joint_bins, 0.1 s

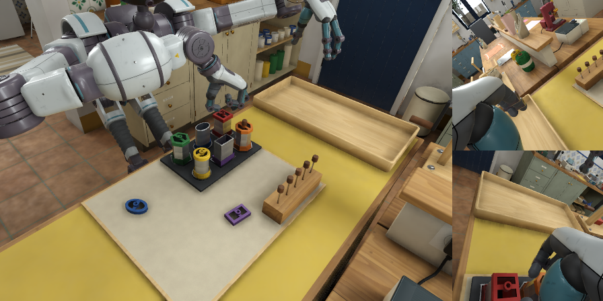R joints 136 41 -82 120 96 -66 15, 610 23 134, -3 -5 -100, 41 91 -6, 21, tips 24 28 133, 25 84 135, 9 55 87. L joints 149 67 -76 114 86 -91 44, 674 323 295, 0 0 -100, -100 4 0, 119, tips 21 14 152, 30 -130 154, 6 -130 154. Torso joints 268. Camera 1202 -523 651, -56 52 -64, 66 75 4

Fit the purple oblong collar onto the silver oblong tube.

127 131 126 124 123 128 134 71 126 125 132 127 130 130 128 128 128 127 128 127 128 128 129 128 255 128 128 128 128 128 128 128 128 128 130
